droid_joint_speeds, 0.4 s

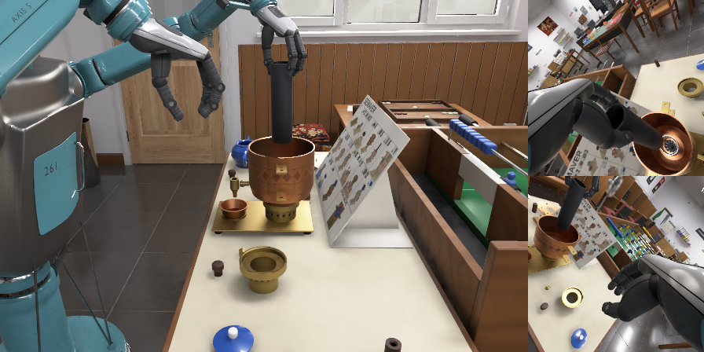R joints 124 59 -65 106 90 -89 30, 539 -259 378, 8 3 -100, 94 33 9, 23, tips 15 28 124, 24 66 125, 6 66 125. L joints 125 13 -70 48 90 -82 -2, 684 75 384, 2 -3 -100, -76 65 -3, 43, tips 16 -18 124, 24 -76 125, 6 -76 125. Torso joints 153. Base. Camera 662 -866 529, -2 92 -40, 100 2 -1

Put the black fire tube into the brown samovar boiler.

[0.00, 0.00, 0.00, 0.00, 0.00, 0.00, 0.00, 0.76, 0.000, 0.000, 0.000, 0.000, 0.000, 0.000, 0.000, 0.000, 0.000, -0.07, 0.05, -0.01, 0.12, -0.03, 0.05, 0.05, 0.71, 0.000, 0.000, 0.000, 0.000, 0.000, 0.000, 0.000, 0.000, 0.000, 0.000, 0.000, 0.000, 0.000]
